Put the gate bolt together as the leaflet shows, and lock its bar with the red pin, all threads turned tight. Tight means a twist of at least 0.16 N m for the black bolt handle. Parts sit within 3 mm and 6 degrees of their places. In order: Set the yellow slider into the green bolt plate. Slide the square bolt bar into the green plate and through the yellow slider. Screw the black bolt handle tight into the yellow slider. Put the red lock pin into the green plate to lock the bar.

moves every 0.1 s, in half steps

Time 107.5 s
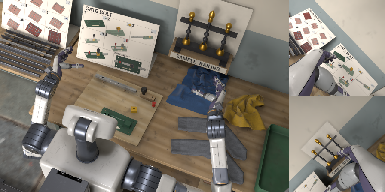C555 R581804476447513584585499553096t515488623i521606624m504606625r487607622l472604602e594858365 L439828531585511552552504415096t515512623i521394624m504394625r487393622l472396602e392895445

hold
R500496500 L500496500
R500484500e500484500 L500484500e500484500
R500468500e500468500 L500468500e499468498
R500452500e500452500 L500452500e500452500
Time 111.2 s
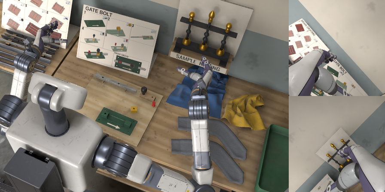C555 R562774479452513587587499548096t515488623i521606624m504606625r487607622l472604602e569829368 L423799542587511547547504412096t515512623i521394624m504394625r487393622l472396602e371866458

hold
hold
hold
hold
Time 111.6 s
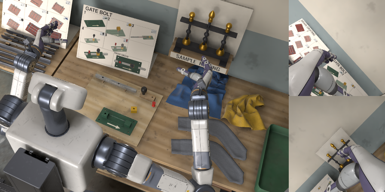C555 R562774479452513587587499548096t515488623i521606624m504606625r487607622l472604602e569829368 L423799542587511547547504412096t515512623i521394624m504394625r487393622l472396602e371866458

E495503
E490505
E488506
hold
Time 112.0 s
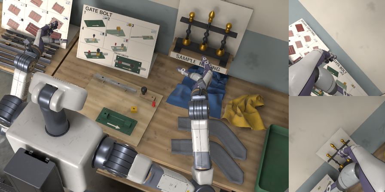C555 R562774479452513587587499548096t515488623i521606624m504606625r487607622l472604602e569829368 L423799542587511547547504412096t515512623i521394624m504394625r487393622l472396602e371866458

hold
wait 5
Lm500502500
Li498500500m500519499r500511501l500502501
Li496500500m500544485r500542494l502524507
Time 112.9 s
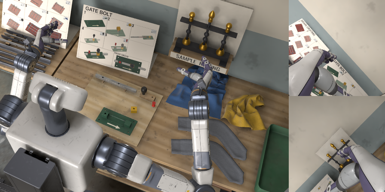C555 R562774479452513587587499548096t515488623i521606624m504606625r487607622l472604602e569829368 L423799542587511547547504412096t515512623i521394624m504399625r487395622l472396603e371866458

Li495500500m502555462r502564467l506554496
Lm502542456r503552448l507562468
Li498500500m502519468r502525456l504538454
Ll502512462
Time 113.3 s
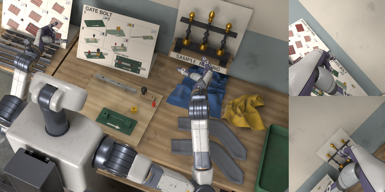C555 R562774479452513587587499548096t515488623i521606624m504606625r487607622l472604602e569829368 L423799542587511547547504412072t515512623i516396624m506455586r490460581l478458587e371866458

Lm500501494r500500495l500500484
Lm500500495r500499495l501500494
Ll500500498
Ri501500500r500489501l500498501
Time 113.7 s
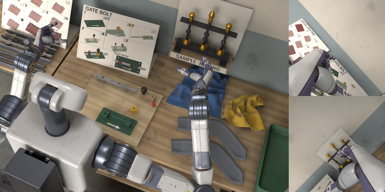C555 R562774479452513587587499548096t515488623i521606624m504606625r487607622l472604602e569829368 L423799542587511547547504412072t515512623i516395624m506457574r490460567l479461560e371866458

Ri502500500m501500500r500458494l502476507
Rm502500500r502436467l506446496
Ri502500500m502500500r503448447l507438468
Rr502476456l504462454
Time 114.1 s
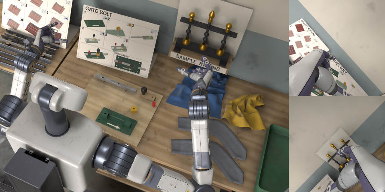C555 R562774479452513587587499548096t515488623i523605624m506606625r489543592l477551598e569829368 L423799542587511547547504412072t515512623i516395624m506457574r490460566l478461560e371866458

Rl502488462
Rl500500484
Rt500501500i500498501m500499500r500501495l501500494 Lt500499500i500501500
R489498501500496504500t500503501i500496501m500498500 L512506501498502501500t500496501i500504501
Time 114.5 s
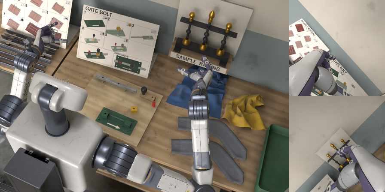C555 R562774479452513587587499548096t515488623i524605624m506606625r490540570l478538561e569829368 L423799542587511547547504412072t515512623i516395624m506457574r490460566l478461560e371866458

R474496502500490509500t500510503i500492502m500495501r500500496l501500498 L530518501493506504500t500484504i500516504m500500498r500500497l501499498
R447492506500480518500t500506502i500498501m500499501r500500499 L563536501487512506500t500496501i500503501m500500501r500500499l501500500
R422490509500470527500t500514502i500496501m500495500r500500498l500501499 L592552497481516511500t500499500i499500500m500500501
R393484510500458540500t500501499i500498499m500497499r501500500l500501501 L616566492478520515500t500501500i499500500m500500501l500500501
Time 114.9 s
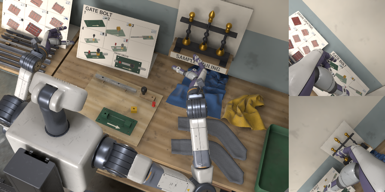C555 R553772479442508581581508558090t515496625i524600626m506603626r490540566l479539559e569828370 L433805542590517541541499409060t515504625i515402626m506457574r490460565l479461559e375866460

R371482505498450550500t500500499r500500501l500500501 L632572482477522520500t500487502i500514502m500500498r500499498l500499499
R352476499492440562500i500499499m500496500r500500501 L638576473478524524500t500497500i500504500m501500500r500500501l500500501
R343472488486436571500i500497500m500495500e490524576 L639578461480526528500t500501499m500500501r500500501l500500501e552496524
R355468482477434580500i500495500m500495500 L634578450483526528500t500505498i500495498m500500501e551496517
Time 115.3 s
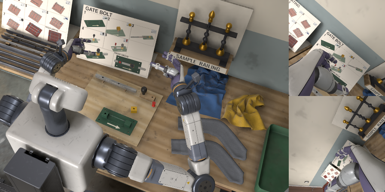C555 R526767478418484555547537580084t515498626i524596625m506597625r490540566l479539560e569831381 L459819537591535523528491404053t515500626i515408626m506457574r490460566l479461560e385866464

R375466476468436585500t500501499i500495500m500495500 L628578439484524532500t500501499i500500499e549494518
R402464477461440588500t500503500i500495500m500495500 L623578429488524535500t500498499i500503499e541488525
R424466477454446587500t500505500i500496500m500495500 L618582422492524539500t500496500i500504500e526480540
R443468483447452588500i500496500m500495500 L607586414496524542500t500496500i500505500e528478540
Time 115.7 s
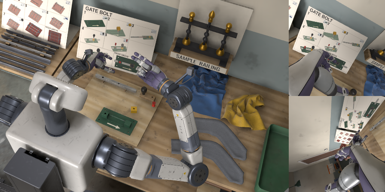C555 R506760472421448532487566574075t515500625i524590625m506591625r490540566l479539560e565836394 L483835524583556506515487402052t515500624i515409625m506457574r490460566l478461560e393864469

R457468490440456587500t500504500i500496500m500495500 L597590408500522547500t500495500i500505500e534474541
R475474499437460586500t500503500i500495500m500495500 L586594402506522548500i500505500e537470544
R488478503435464585500t500504500i500495500m500495500 L575600399513522554500t500495500i500505500e545472538
R501488515432470584500t500509500i500495500m500495500 L554606414515518548500t500495500i500505500e540488514
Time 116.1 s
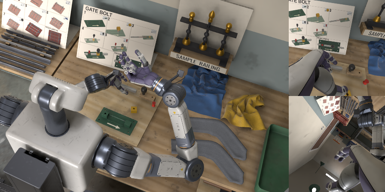C555 R501753471448425541433565535065t515504625i524584625m506585625r490540566l479539560e562838398 L499854506562579498505493400044t515495624i515415625m506457574r490460566l478461560e400859477

R509494522429472583500t500507500i500496500r500500499l500500499 L534608437513514536500t500494500i500505500e523504489
R517506530427476583500t501518498i499491499m500491498r500500497l500500498 L514598464508508521500i500505500e500514478
R524516535426480581500t500504500i500496500m501495500r500500499l500501500 L504578485t500495500i500504500e488514479
R529532541422484582500t500503500i500496500m501496500r500500501l500500501 L500550496i500505500e487510486
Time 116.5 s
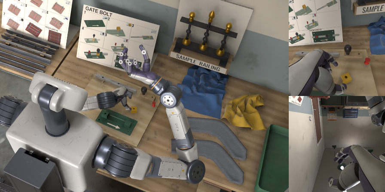C555 R505754478479433571404527497043t516518624i523576625m506577624r490540565l478539558e564837394 L503873497547588499499500400035t515489624i515421625m506457574r490460566l478461560e402860474

R536542542424486582500t500503500i500497500m500499500r500500501l500500501 L500522500t500495500i500504500
R540556545422490582500t501516497i500492499m500493498r500501498l501500498 Li500505500
R544566545421494581500t500504500i500496500m500496500r500500501l501500500 Lt500496500
R549578545421498581500t499502500i500497500m500497501r500500501 Lt500496500
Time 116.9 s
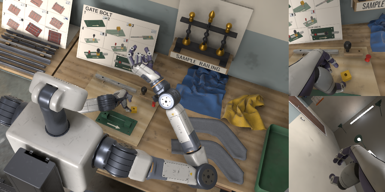C555 R513765488499472596405471490030t516527623i523570625m506572624r490540565l479539558e573823382 L503876497547588499499500400027t515484624i515427625m506457574r490460566l478461560e401861473

R557590543422504582500t499496501i500502500l500500501 Lt500496500
R566606539422510582500t500509498i500496499m500497499r500500499l500500499 Li500504500
R570616530421516581500t500499500i500501500m500499500r499500500l500500501 Lt500490498i501511498m500500498r500500498l501500498
R568628520421520581500t501511498i500494500m500494499r500500499l500500499 Lt500499500i500501500m500499500r500500499l501500500
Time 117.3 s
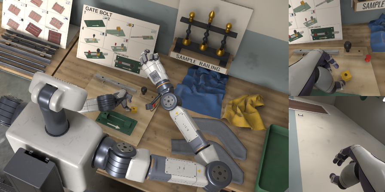C555 R524786495504524597432429521027t515528623i523569624m506570624r490540565l479539559e579802373 L503876497547588499499500400020t515479624i516431625m506457574r490460566l479461560e401861473

R567634510421524581500t500497501i500502501m500501501r500500501l500500501 Lt499500500i500497500m500500501r500500501
R563642496423526580500t501509498i500496499m500496499r500500499l500500499 Lt500503501i499494501r500500501l500500501
R560644482422530578500t499494502i500502501m500501501r500500501l500500501
R554644469423534575500
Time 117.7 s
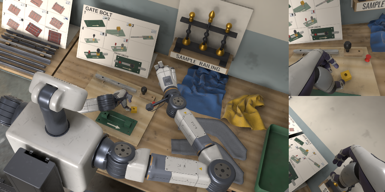C555 R536813495494569572478428566021t516531623i523568625m506568624r490540565l478539559e579793369 L503875497547588499499500400021t515479624i515428625m506457575r490460566l479461560e401861473

R550642458424538573500
R542634449429540568500t500497500
R535620443436538560500
R527598447446534549500
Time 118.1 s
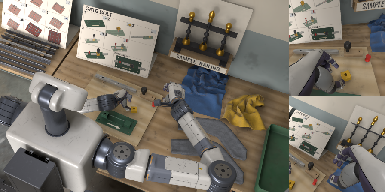C555 R544839485473588539523467592030t515524624i523570626m506569625r490540566l478539560e579791366 L503875497547588499499500400021t515479624i515428625m506457575r490460566l479461560e401861473

R522580454454528538500
R514558464465522528500
R510542475477516520500
R506524486486510511500
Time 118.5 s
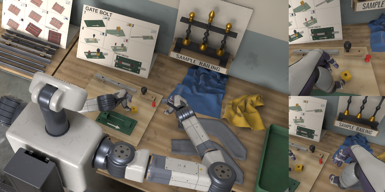C555 R547852477459589522541496591030t515524624i523570626m506569625r490540566l478539560e578792366 L503875497547588499499500400021t515479624i515428625m506457575r490460566l479461560e401861473

hold
R499502498
hold
hold
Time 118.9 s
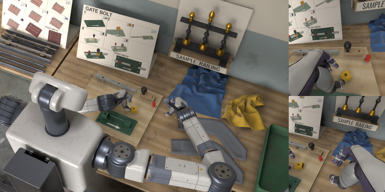C555 R547853476458588520543500590030t515524624i523570626m506569625r490540566l478539560e578792366 L503875497547588499499500400021t515479624i515428625m506457575r490460566l479461560e401861473

L505512502
L512524503t500499500i500501500
L519538502
L521542503t500498500
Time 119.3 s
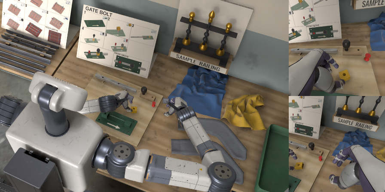C555 R547853476458588520543500590030t515524624i523570626m506569625r490540566l478539560e578792366 L505879498547588499499500400020t515478624i515429625m506457575r490460566l479461560e402861472

L519538502i500501500
L516530501
hold
hold
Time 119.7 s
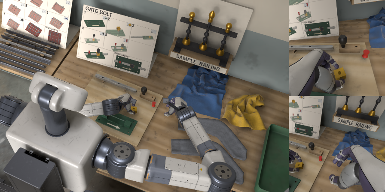C555 R547853476458588520543500590030t515524624i523570626m506569625r490540566l478539560e578792366 L508885498547588499499500400019t515477624i515429625m506457575r490460566l479461560e404862470

L500502500
Lt500494500i500506500
Lt500488500i501512500
Lt500496500i500506500
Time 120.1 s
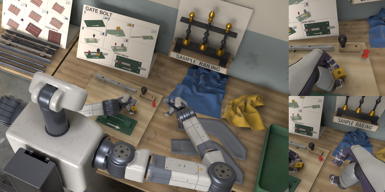C555 R547853476458588520543500590030t515524624i523570626m506569625r490540566l478539560e578792366 L508886498547588499499500400012t515472625i515434626m506457575r490460566l479461560e404862470

Lt500495498i500505498m500500499r500500499l500500499
Lt500490496i501510496m500500497r500500497l500500497
Lt501485495i502513495l501500497
Lm500500497r500500497
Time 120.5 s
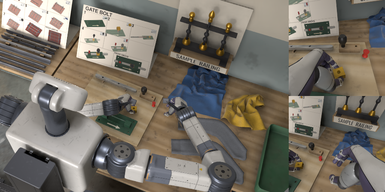C555 R547853476458588520543500590030t515524624i523570626m506569625r490540566l478539560e578792366 L508886498547588499499500400010t515471624i515436625m506457572r490460564l479461558e404862470

Lm500500497r500500497l501499497
Lt502487497m500500497
Lm500500497r500500497
Lm500500497r500500497l500500498
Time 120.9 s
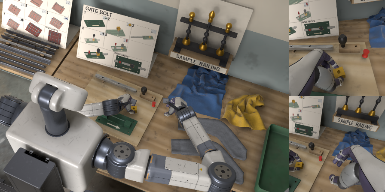C555 R547853476458588520543500590030t515524624i523570626m506569625r490540566l478539560e578792366 L508886498547588499499500400010t515471624i516436625m506456569r490460561l479460555e404862470

hold
L497488499m500500497r500499497l500500498
L497470499e503494512
L488454488502506499500m500500497l500499498e491492518
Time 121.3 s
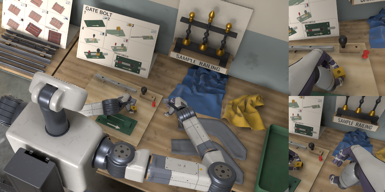C555 R547853476458588520543500590030t515524624i523570626m506569625r490540566l478539560e578792366 L508884498547588499499500400010t515471624i516436625m507456565r490459558l479460553e404862471

L473446471502520499500
L452454452500534500500m500499498r500499499
L439466439498546501500
L434486434498548501500e408488521
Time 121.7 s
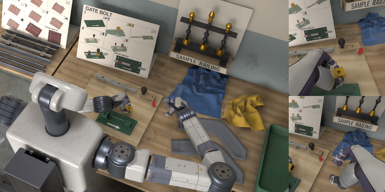C555 R547853476458588520543500590030t515524624i523570626m506569625r490540566l478539560e578792366 L500875490546588491481500402010t515471624i516436625m507456563r490459556l478459551e394861474

L443506439500546500500r499498499l500499500
L464524453500534500500
L484536472500520500500
L498534487
